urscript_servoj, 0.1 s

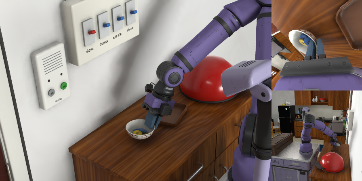R joints -109 -49 -95 142 -58 31 -104, 615 -26 46, 14 40 -90, -30 -86 -43, 8. Camera -192 978 941, 56 -65 -51, -77 -63 -5
servoj([-1.9006, -0.8581, -1.6604, 2.4832, -1.0194, 0.5459, -1.8215])
rq_move(234)

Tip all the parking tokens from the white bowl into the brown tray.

servoj([-1.7730, -0.8834, -1.5698, 2.4710, -0.9458, 0.6458, -1.8991])
rq_move(255)
